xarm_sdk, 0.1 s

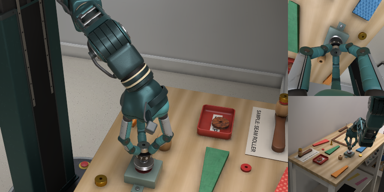R 485 -280 88, -2 1 -100, -99 -14 1, 20, tips 0 -19 151, 15 9 151, -16 9 152. Base. Camera 853 -910 707, -42 72 -56, 86 51 0
arm.set_servo_cartesian([484.9, -279.5, 88.0, 179.2, 0.7, -82.0])
arm.set_gripper_position(113)
arm.move_thumb(0.0, -18.6, 151.1)
arm.move_index(14.8, 8.6, 151.3)
arm.move_middle(-16.2, 9.3, 151.6)
base.move(0.0, 0.0, 0.0)

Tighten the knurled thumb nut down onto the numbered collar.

arm.set_servo_cartesian([484.1, -278.0, 88.9, 180.1, 0.0, -95.0])
arm.set_gripper_position(27)
arm.move_thumb(0.0, 6.9, 135.8)
arm.move_index(-18.1, -8.4, 126.3)
arm.move_middle(17.6, -10.5, 123.8)
